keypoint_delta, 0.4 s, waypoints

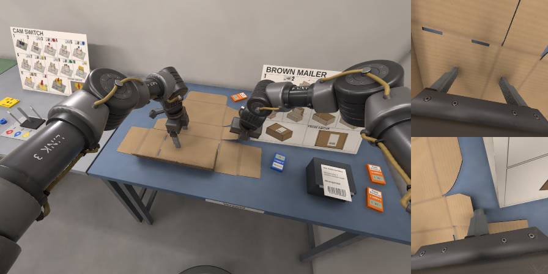R 146 626 531, -5 94 33, 97 13 -21, 0. L -102 630 541, 10 99 -2, 21 0 98, 94. Base. Head 2 50. Camera 1465, 0 76 65, 100 0 0

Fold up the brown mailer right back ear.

R510478501449483511455494509 L499513499502500504500500496
